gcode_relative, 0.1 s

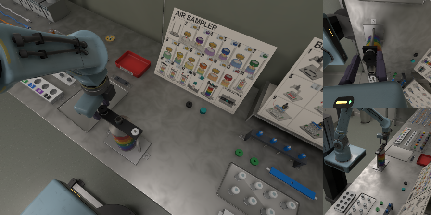R 435 160 212, 0 0 -100, 98 22 0, 41. Base. Camera 285 -125 664, 45 26 -86, 55 -83 4

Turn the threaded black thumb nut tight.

G91 G1 X-1.7 Y2.7 Z0.1 A0.1 B0.0 C11.8 S40.7
